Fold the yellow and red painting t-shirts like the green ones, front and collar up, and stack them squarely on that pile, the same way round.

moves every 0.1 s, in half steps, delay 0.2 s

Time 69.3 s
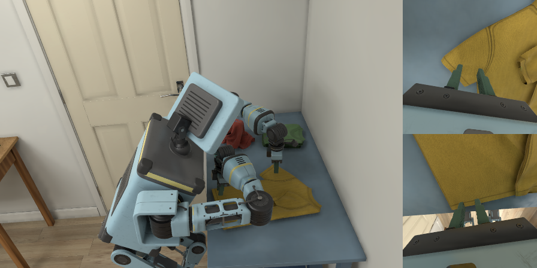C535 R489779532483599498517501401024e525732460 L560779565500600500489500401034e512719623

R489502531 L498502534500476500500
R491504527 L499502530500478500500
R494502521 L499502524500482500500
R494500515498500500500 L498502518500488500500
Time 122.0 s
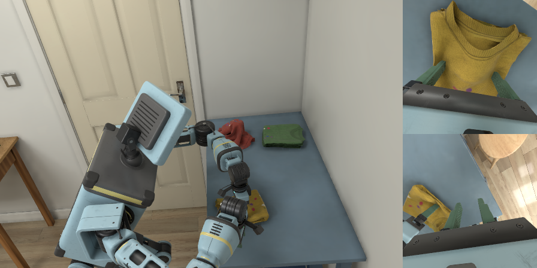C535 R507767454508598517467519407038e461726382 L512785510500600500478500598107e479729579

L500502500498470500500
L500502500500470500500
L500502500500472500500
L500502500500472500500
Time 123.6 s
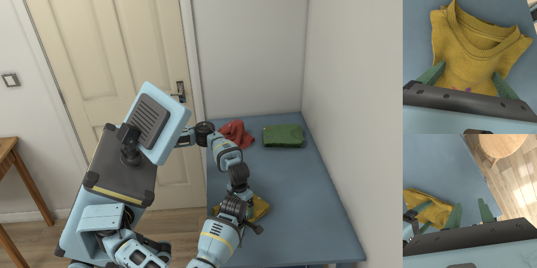C535 R507767454508598517467519407038e461726382 L512785510500600500436500576107e479730579

L502502498500480500500
L502502498500474500500
L502502500500470500500
L502500500500468500500
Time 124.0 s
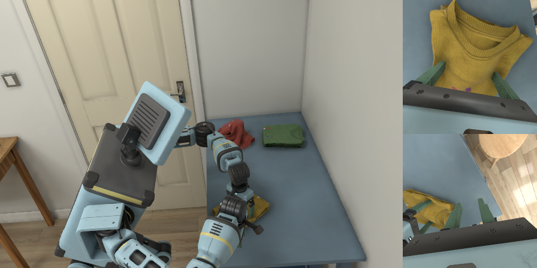C535 R507767454508598517467519407038e461726382 L512785510500600500427500568107e479730579

L502502500498466500500
L502502500498466500500
L502502500500466502500
L502502500500468502500
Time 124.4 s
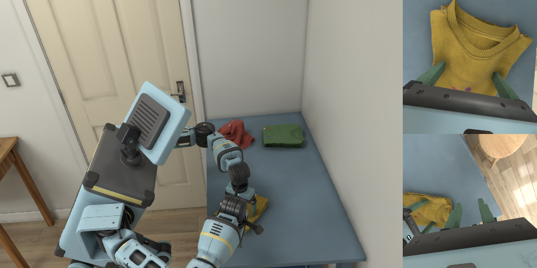C535 R507767454508598517467519407038e461726382 L513785510500600500414500551107e479731579

L500502500500468500500
L502502500500466500500
L502502498500466500500
L502502498500468500500
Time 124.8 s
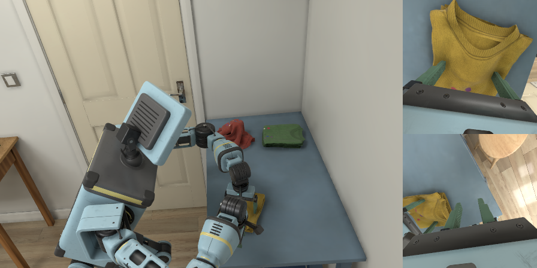C535 R507767454508598517467519407038e461726382 L513785510500600499404500528107e479732579

L500502500500468500503
L502502500502466500500
L502502500502466500500
L502502500500468500500
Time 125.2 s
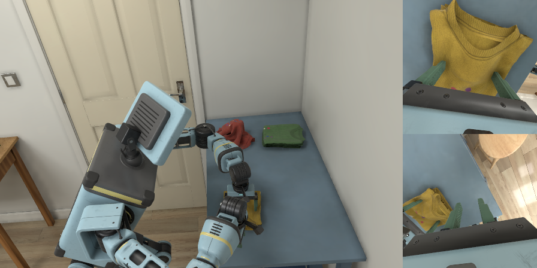C535 R507767454508598517467519407038e461726382 L513785510500600499400500500110e479732578

L502502502500468500500
L500502502500466500500
L500502500500466500500
L500502500500466500500
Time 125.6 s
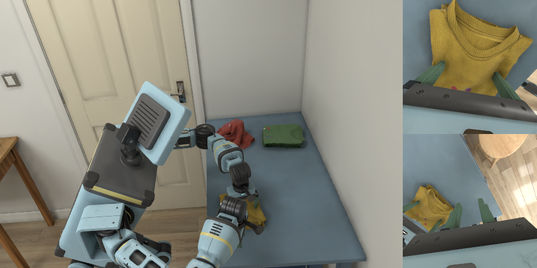C535 R507767454508598517467519407038e461726382 L514785510500600500403500478110e479733578

L500502500500468502500
L500502500500468502500
L500502500500466500500
L500502500500466500500
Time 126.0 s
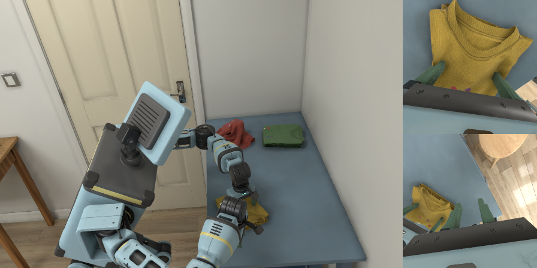C535 R507767454508598517467519407038e461726382 L513785510500600499411500454110e479734578

L502502500502468500500
L502502500502468500500
L500502500500466500500
L500502502500466500500
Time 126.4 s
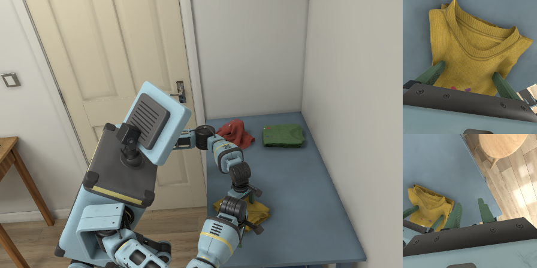C535 R507767454508598517467519407038e461726382 L513785510500600500426500433110e479735578

L502502502500468502500
L502502500500468502500
L500502500500466500500
L500502500500466500500
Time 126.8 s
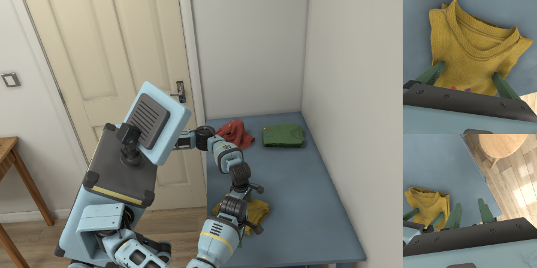C535 R507767454508598517467519407038e461726382 L514785510500600499445499416110e478735578

L500502502500468500500
L500502500502468500500
L500502500502466502500
L500502500500466502500
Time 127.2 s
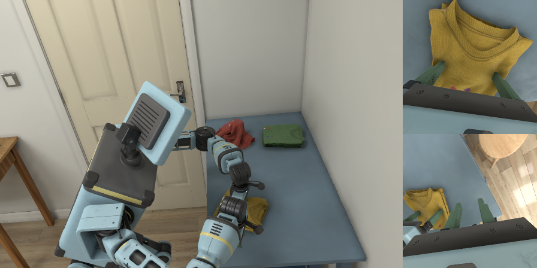C535 R507767454508598517467519407038e461726382 L514785510500600499468499405110e478736578

L500502502500470500500
L502502502500472500500
L502502500500478500500
L500502500500484500500
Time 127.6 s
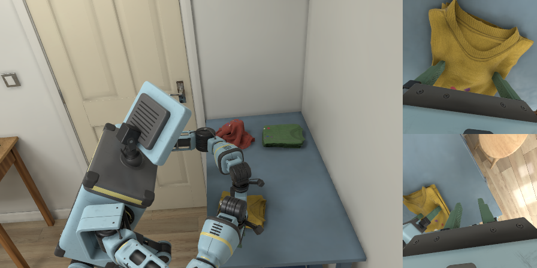C535 R507767454508598517467519407038e461726382 L513785510500600500492500400110e478737578

hold
hold
hold
hold
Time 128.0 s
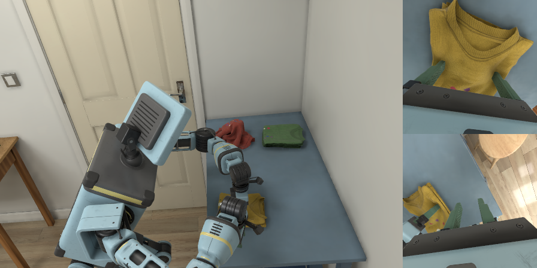C535 R507767454508598517467519407038e461726382 L513785510500600499505499400110e478738578

L502492500
L502480500502500500497
L500472500
L500468500500500498490
L502472504496502498490
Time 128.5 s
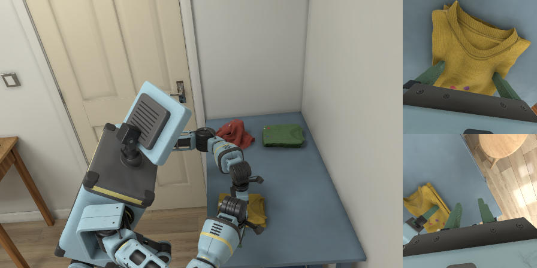C535 R507767454508598517467519407038e461726382 L514783510500600500505500400107e478737577

L505478511492502497487
L510484519490502495500
L513486526492504495488
L517488532492504497500
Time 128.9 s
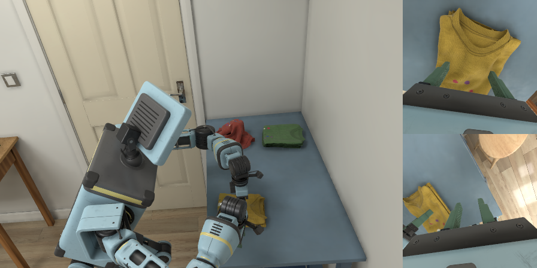C535 R507767454508598517467519407038e461726382 L514777511502600496504496400084e478734582

L520488538492502497487
L525490547492502495500
L528492553490502495490e485496549
L528496555492502495500
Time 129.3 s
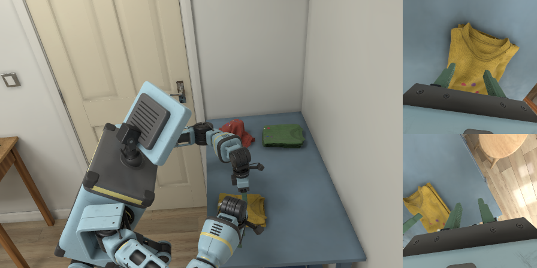C535 R507767454508598517467519407038e460726382 L518775518504600491501491400060e476734588

L528498555494504495494
L525498545494502497500
L518500534496500500500
L508500519498500500500
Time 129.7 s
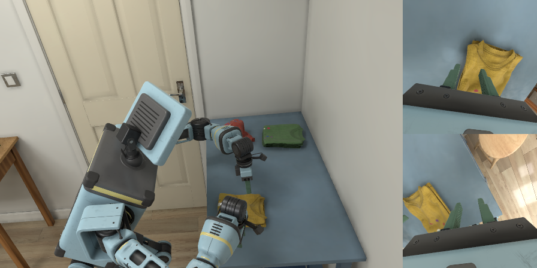C535 R507767454508598517467519407038e461727382 L524773530508599485498485401044e473734597

hold
hold
hold
R505504509500498498500 L502500498500502498500
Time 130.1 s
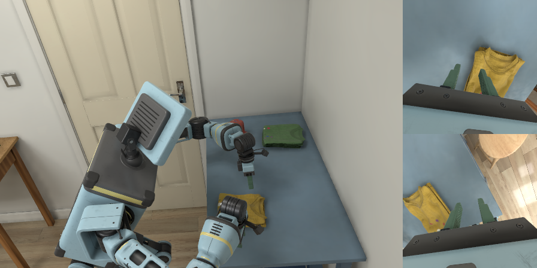C535 R507767454508598517467519407038e461726382 L526773534508598483498483401044e472735600

R512506519502496498500 L503502494498502498500
R517510530502492496500 L503504492
R522512537500490496500 L503504490496502500500
R526514543500490496500 L503504488496502498500
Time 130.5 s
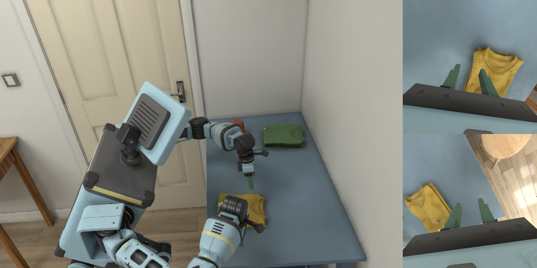C535 R509767457509598518469520407038e462727383 L526773534509598482497482402044e472735600

R527512547503488494500 L503506488496502498500
R527514547503488494500 L503506488496502498500
R527514545503488494500 L503506488496502498497
R525514545503488494500 L503506488496504498500
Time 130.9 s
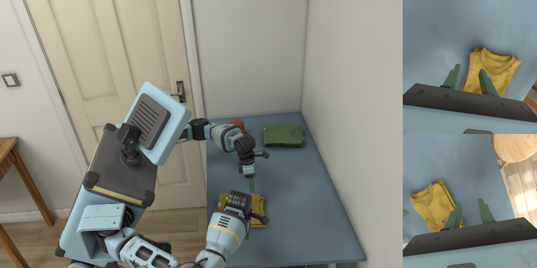C535 R514770467511597520478522405038e467729390 L527775531510597479496480402044e472736599

R527514545503490494500 L505506490
R527514547501490494500 L505504490496502498500
R525514547501488494500e520500540 L503504488496502498500
R526514543503488494500 L503504490496502498500
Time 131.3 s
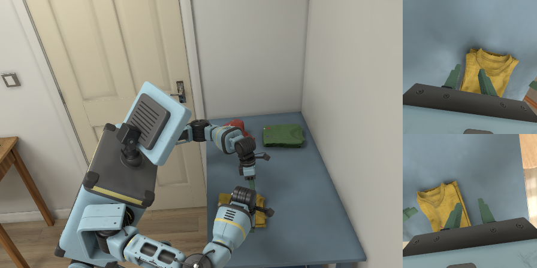C535 R520774477513597523487524404038e472731399 L528776529511597477493478403041e472737598

R524512539503490494500 L503506490496502498500
R519510532502492496500 L503504492
R512506521500494498500 L501502494
R507504511 L500500496
